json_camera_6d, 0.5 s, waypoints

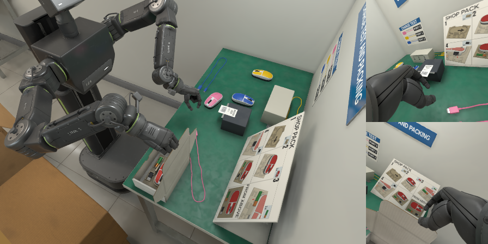R -37 67 676, 31 48 82, 86 23 -46, 9, tips 13 24 105, 13 55 106, 5 37 62, -8 34 55, -18 33 50. L 51 -65 990, 21 82 53, -94 32 -13, 9, tips 12 -24 105, 13 -54 105, 5 -37 63, -8 -34 55, -18 -33 50. Base. Camera 1676, -1 -62 -78
{"right": {"position": [-0.037, 0.067, 0.676], "rotation": [0.405, -0.846, 0.347, 0.861, 0.225, -0.457], "gripper": 0.009, "thumb": [0.013, 0.024, 0.105], "index": [0.013, 0.055, 0.106], "middle": [0.005, 0.037, 0.062], "ring": [-0.008, 0.034, 0.055], "little": [-0.018, 0.033, 0.050]}, "left": {"position": [0.051, -0.065, 0.990], "rotation": [0.282, 0.472, -0.835, -0.936, 0.325, -0.133], "gripper": 0.009, "thumb": [0.012, -0.024, 0.105], "index": [0.013, -0.054, 0.105], "middle": [0.005, -0.037, 0.063], "ring": [-0.008, -0.034, 0.055], "little": [-0.018, -0.033, 0.050]}, "base": [0.000, 0.000, 0.000]}

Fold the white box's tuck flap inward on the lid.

{"right": {"position": [-0.037, 0.068, 0.675], "rotation": [0.405, -0.846, 0.347, 0.861, 0.225, -0.457], "gripper": 0.009, "thumb": [0.013, 0.024, 0.105], "index": [0.013, 0.055, 0.106], "middle": [0.005, 0.037, 0.062], "ring": [-0.008, 0.033, 0.055], "little": [-0.018, 0.033, 0.050]}, "left": {"position": [0.061, -0.010, 0.882], "rotation": [-0.028, 0.579, -0.815, -0.975, 0.164, 0.150], "gripper": 0.009, "thumb": [0.012, -0.024, 0.105], "index": [0.013, -0.055, 0.105], "middle": [0.005, -0.037, 0.062], "ring": [-0.008, -0.034, 0.056], "little": [-0.018, -0.033, 0.050]}, "base": [0.000, 0.000, 0.000]}
